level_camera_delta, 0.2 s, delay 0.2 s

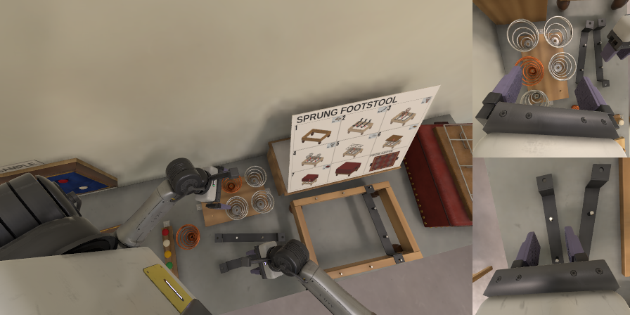R 62 799 -73, -53 84 -13, -25 0 97, 46. L -35 673 140, 57 82 -3, -6 0 -100, 94. Base. Camera 872, 0 94 35, 100 0 0

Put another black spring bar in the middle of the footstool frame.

R499547499500500500500 L500500500 B500500500
